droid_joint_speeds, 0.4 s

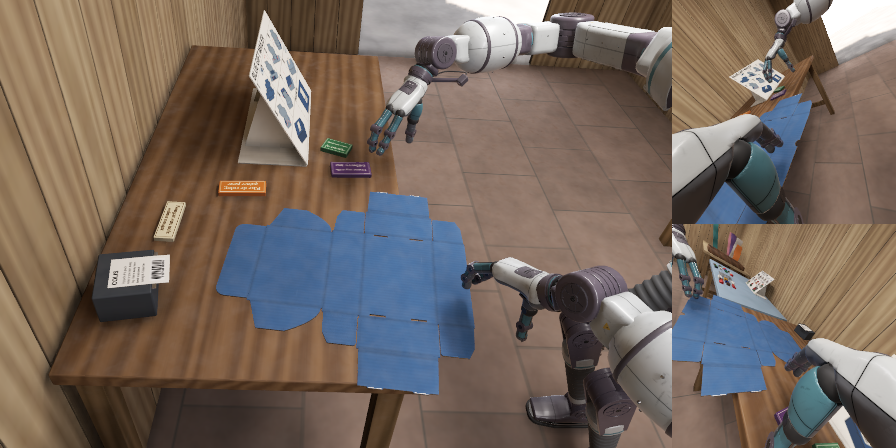R joints 53 73 -29 109 97 -46 -28, 671 -370 892, 13 16 -98, 68 70 21, 119, tips 21 -14 152, 30 130 153, 6 130 154. L joints 66 68 -60 138 54 -44 12, 501 123 835, 9 -13 -99, -55 82 -16, 119, tips 21 14 152, 30 -130 153, 6 -130 155. Torso joints 412. Base. Camera 900 818 1673, -6 -74 -67, -100 2 7

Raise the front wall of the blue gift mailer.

[0.20, -0.09, -0.17, -0.06, 0.11, -0.03, -0.20, 0.00, 0.000, 0.000, 0.000, 0.000, 0.000, 0.000, 0.000, 0.000, 0.000, 0.00, 0.00, 0.00, 0.00, 0.00, 0.00, 0.00, 0.00, 0.000, 0.000, 0.000, 0.000, 0.000, 0.000, 0.000, 0.000, 0.000, 0.000, 0.000, 0.000, 0.000]
